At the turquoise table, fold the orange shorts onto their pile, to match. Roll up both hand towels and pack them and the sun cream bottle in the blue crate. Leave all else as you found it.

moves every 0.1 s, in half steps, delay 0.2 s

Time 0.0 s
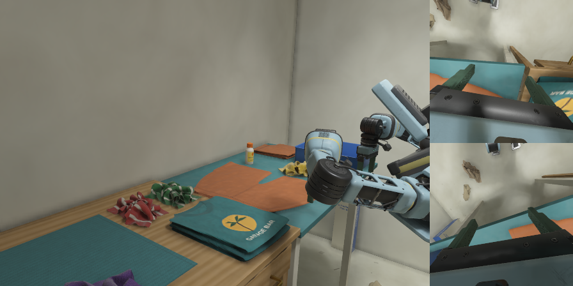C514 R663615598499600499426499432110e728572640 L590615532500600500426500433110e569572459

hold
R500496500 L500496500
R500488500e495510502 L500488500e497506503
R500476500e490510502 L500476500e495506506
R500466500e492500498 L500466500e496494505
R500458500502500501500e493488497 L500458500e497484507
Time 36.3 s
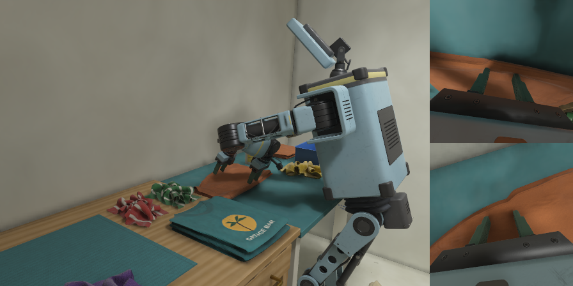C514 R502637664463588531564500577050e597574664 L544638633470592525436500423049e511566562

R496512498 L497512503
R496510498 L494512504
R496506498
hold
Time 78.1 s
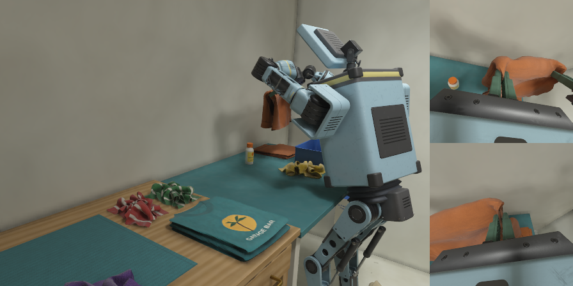C514 R605542785437560550557492582007e702544730 L580543740458555573574473562005e554504641

R506512549504508506500 L491512553504508506500
R505514546506508507500 L488514554504508506500
R505516546504508506500 L488516554506508505500
R503518547504506506500 L489518552506508505500
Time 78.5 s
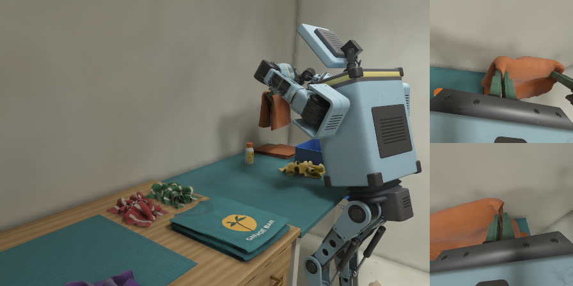C514 R606544795437556553560492579007e701545730 L579545751461551577578474557005e557508644

R503516547504506506500 L489518552506508507500
R503520546504508506500 L487522551506508507500
R502522545504508506500 L487524551505508504500
R500526544504508506500 L486524551505508504500
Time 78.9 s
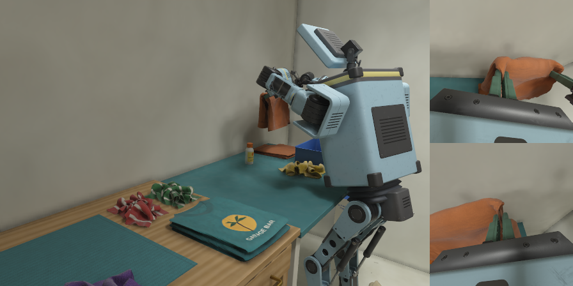C514 R606548805437552557564493577007e699547730 L577549762464547581582475551005e561514649

R500526544504508506500 L486526549506508505500
R499526541503506508500 L486528549506508507500
R500524539504506506500 L487526547504508506500
R500516524 L491516529503504503500
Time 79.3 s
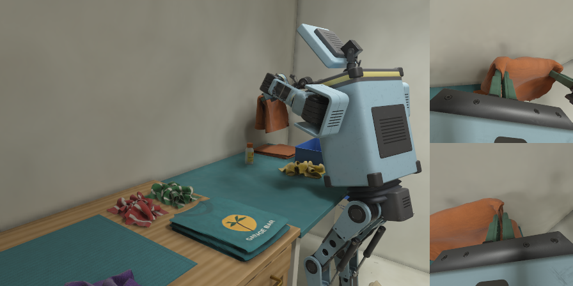C514 R607554815438548562568495573007e693549729 L575555774468542585587477544005e568525655

R498504508
R498498499501502503500
hold
hold
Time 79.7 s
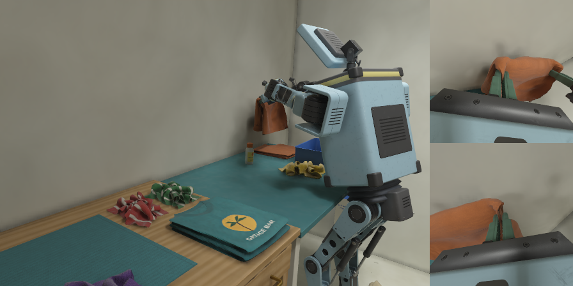C514 R606557820438546564570495571007e691550729 L574558780470540587589478541005e571528657

hold
hold
L496498498
hold
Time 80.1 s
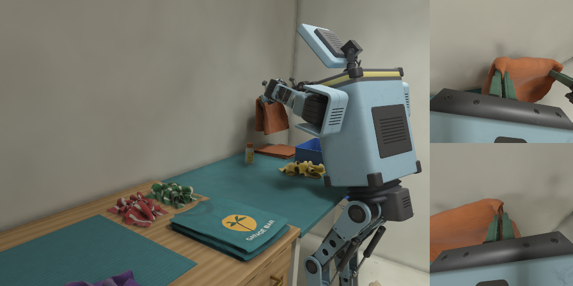C514 R606557819438545564570496571007e691550729 L574558779470540587589478541005e571528657

hold
hold
hold
hold
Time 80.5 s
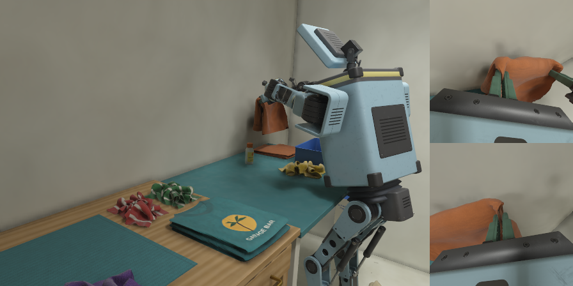C514 R606557819438545564570496571007e691550729 L574558779470540587589478541005e571528657

hold
hold
hold
hold
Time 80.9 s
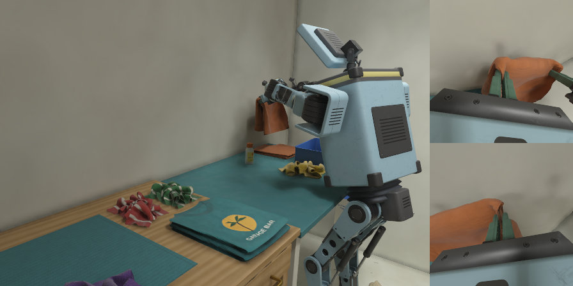C514 R606557819438545564570496571007e691550729 L574558779470540587589478541005e571528657

hold
hold
hold
hold
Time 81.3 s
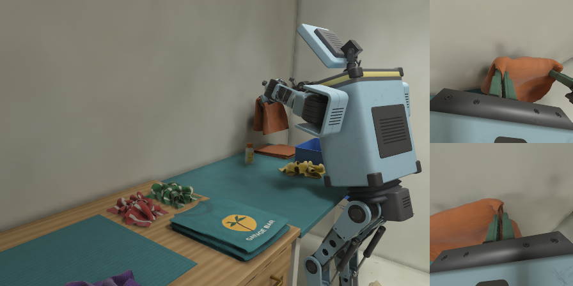C514 R606557819438545564570496571007e691550729 L574558779470540587589478541005e571528657

hold
hold
hold
hold
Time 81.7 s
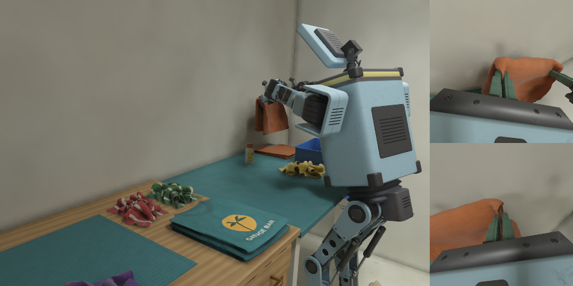C514 R606557819438545564570496571007e691550729 L574558779470540587589478541005e571529657

hold
hold
hold
hold
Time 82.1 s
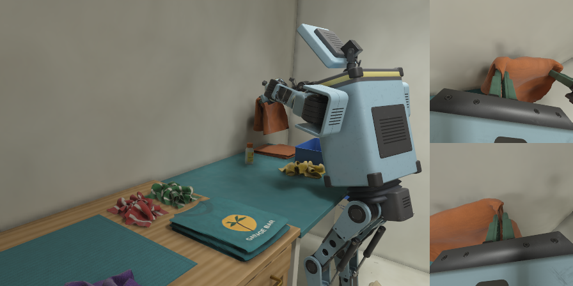C514 R606557819438545564570496571007e691550729 L574558779470540587589478541005e571529657

hold
hold
hold
hold
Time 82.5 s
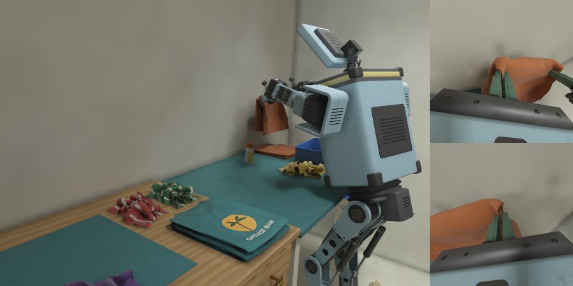C514 R606557819438545564570496571007e691550729 L574558779470540587589478541005e571529657

hold
hold
hold
hold
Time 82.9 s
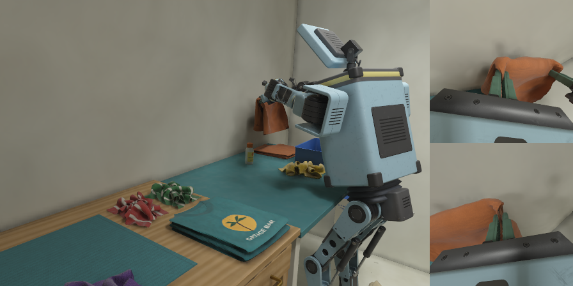C514 R606557819438545564570496571007e691550729 L574558779470540587589478541005e571529657

hold
R496512509504502502500 L492514507504502502500
R493528516505504502500 L488528517505506502500
R489538519505506502500 L486538520507508503500
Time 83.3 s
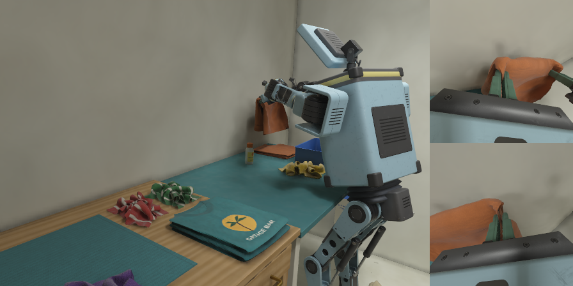C514 R606557819438545564570496571007e691550729 L574558779470540587589478541005e571529657

R491534520506506505500 L487534518507506503500
R493534515506506505500 L490536513507506503500
R497534512507506503500 L492534512507506503500
R498532510507506503500 L494534508507506503500
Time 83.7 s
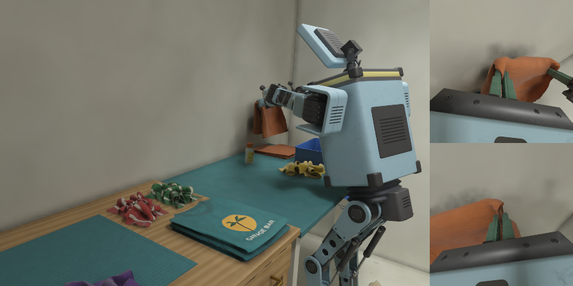C514 R604565823439540568573494569007e687554728 L571566783474535590591478535005e573537658

R497534507505506504500 L495534506507506503500
R498536504 L495534502505504502500
R499534502502502501500 L497536501
R502534501 L498536499
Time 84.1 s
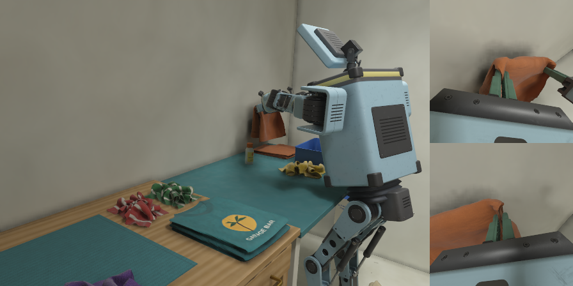C514 R603572825440536572575494566007e686558726 L571573785478530593593479529005e574543658

R503536499 L499536497
R503532499 L499532497
R503530497 L499528497
R506524496497500497500 L502526495497498497500
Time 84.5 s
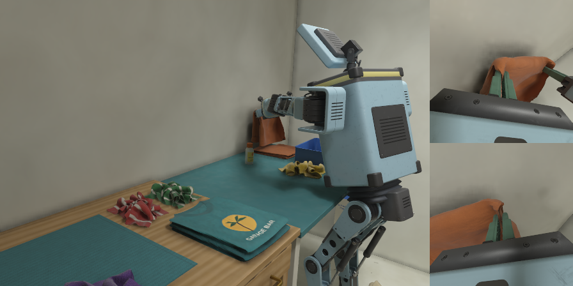C514 R604579825440536572575494566007e686561726 L571580785479530593594479528005e576547658

R512522492493498492500 L509522491493498492500
R517518488489498491500 L513518486492498490500
R521516483489498491500 L517518482492498490500e481484498
R524516482492498490500 L520518481489498491500e481482498
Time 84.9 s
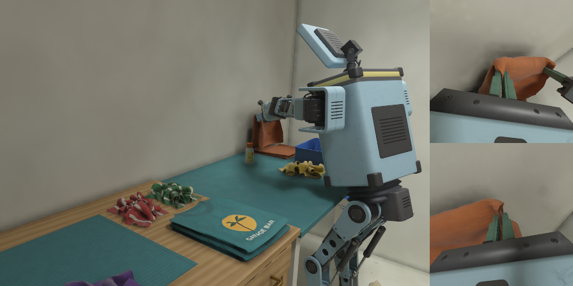C514 R605584824441539571574493566007e687563725 L572585784479533592593477529005e576549658

R525518483492498490500 L523518480489498491500e484486497
R524522480487498490500 L523522480490498489500
R524518480487498490500 L523520480490498489500
R525526479488498488500 L523526478487498490500
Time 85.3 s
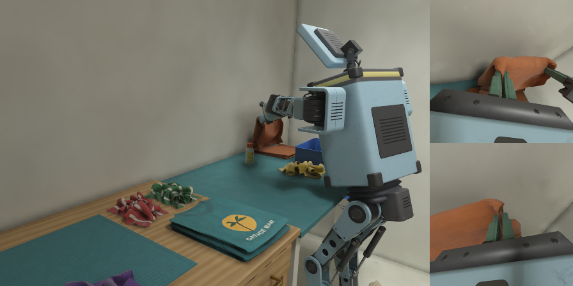C514 R610589820443549566572492569007e694563726 L577590780481542589590472533005e572546658

R528528478488498488500 L525526479487496490500
R528528478486498487500 L525526479488496488500
R531530477486498487500 L529528476486498487500
R530530474488498488500 L528530473486498487500
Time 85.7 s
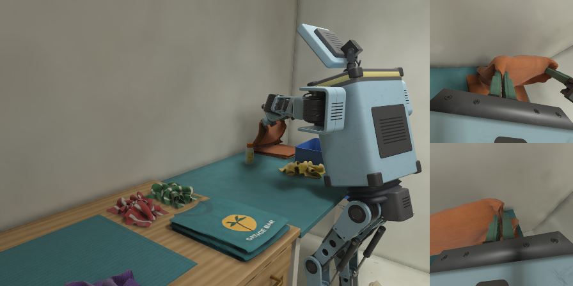C514 R614593816446558561571493570007e697564726 L582594776483549585587468537005e571546657

R529528476488498488500 L527528475487496490500
R520518485 L518518484
hold
hold
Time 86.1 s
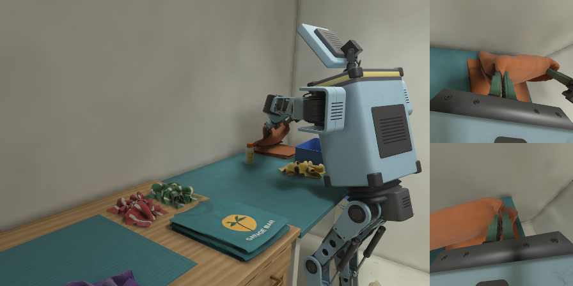C514 R620600811450568554569493572007e702564726 L588601771486559580583464541005e570547657

L500500500501500498500
hold
L498500499500500500500
hold
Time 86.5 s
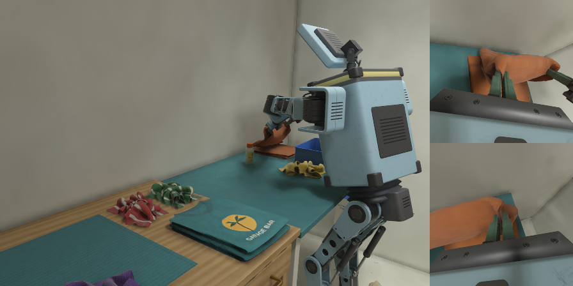C514 R621601810451569553569493572007e703565726 L589602770486559579583463542005e570547657

hold
R504502486495498496500 L502502486495498496500
R507506475490498493500 L505504474492498494500
R510508469487496494500 L507506470490498493500
R510510469487496494500 L510508469490498493500
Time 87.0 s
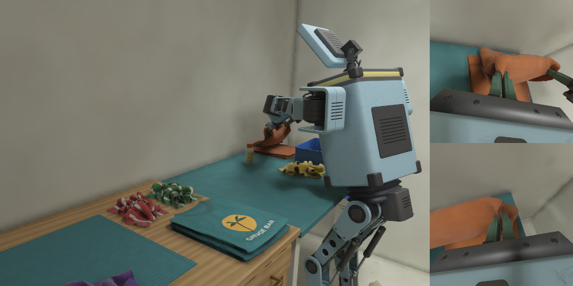C514 R622601809452571551568493573007e704564726 L589602769487561578582463543005e568546656

R513512471488496492500 L511512470490498493500
R515512472488496492500 L511512472490498493500
R514514474487496494500 L513514475491498491500
R516514474487496494500 L515514476491496491500
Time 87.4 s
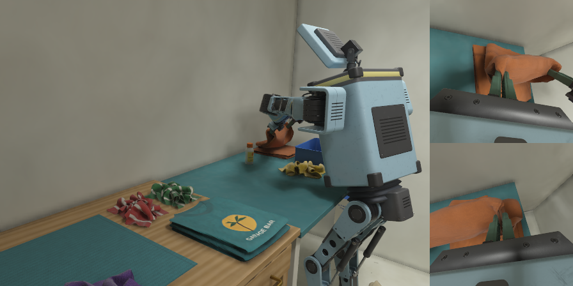C514 R624603803453576544566497575007e706564726 L591604763489566574580462546005e565546655

R520516476485496493500 L517516477489496491500e498496499
R522518477486496492500 L521516479488498492500
R523520480486496492500 L523520478486500492500
R523522480486496492500 L525524479487498490500
